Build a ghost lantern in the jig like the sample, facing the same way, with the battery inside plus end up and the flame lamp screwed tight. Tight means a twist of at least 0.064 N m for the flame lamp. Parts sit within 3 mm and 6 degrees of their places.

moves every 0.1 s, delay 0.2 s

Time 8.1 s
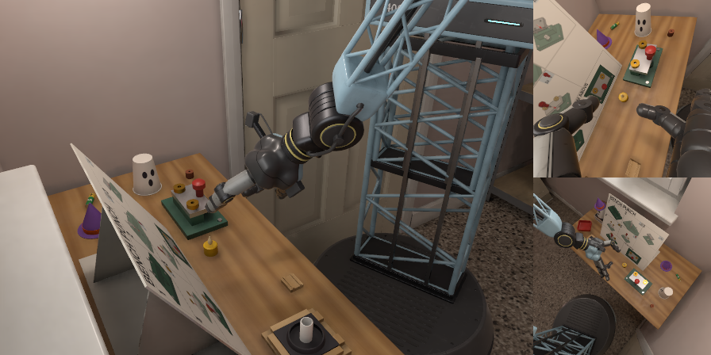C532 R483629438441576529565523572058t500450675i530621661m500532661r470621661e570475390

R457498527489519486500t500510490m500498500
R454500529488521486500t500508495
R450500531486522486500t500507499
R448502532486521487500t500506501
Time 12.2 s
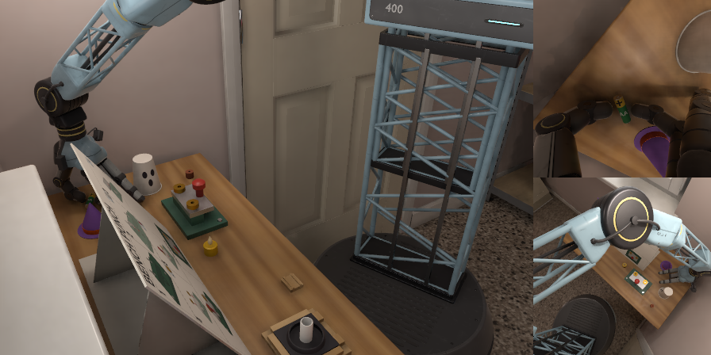C532 R392665487503600495595496470027t500474657i530619662m500523660r470619662e475525460

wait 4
Rm500499500
Rt500504500m500496500
Rt500505500m500495500
Rm500495500
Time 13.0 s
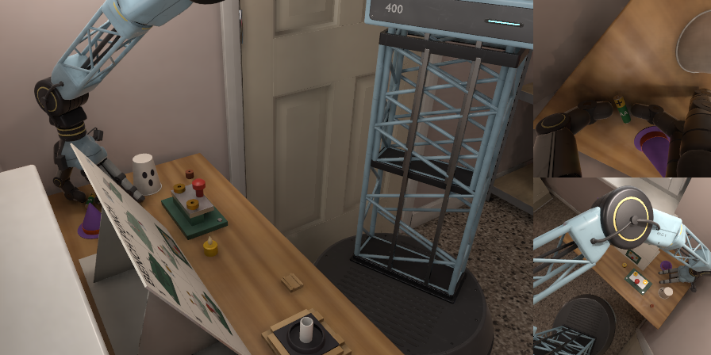C532 R392665487503600495595496470026t500474658i530619662m500523660r470619662e475525460

Rt500504500m500495500
Rm500495500
Rt500503500m500495500
Rt500504500m500495500
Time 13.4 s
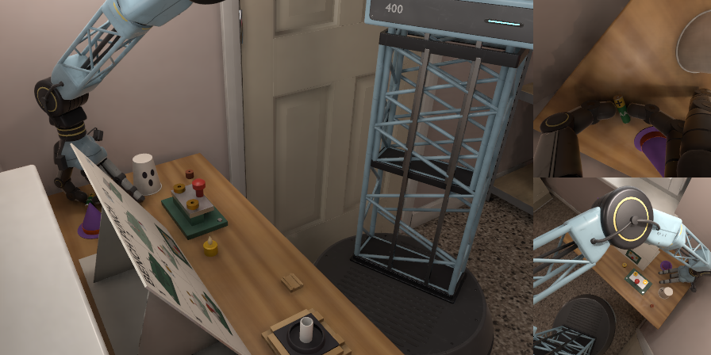C532 R392665487503600495595496470015t500479658i530619662m500517660r470619662e475525460

Rt500500499m500498499
Rt500501498i500504497m500496497r500504497
Rt500503498i500499501m500493496r500499501
Ri500495504m500494496r500495504
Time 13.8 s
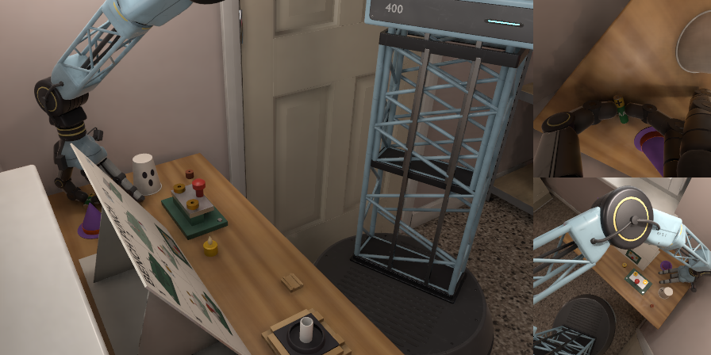C532 R392665487503600495595496470011t500480658i530619662m500514661r470619662e475525460

Rt500505498i500491507m500494497r500491507
Ri500492506m500494498r500492506
Ri500494504r500494504
Ri500494504r500495503
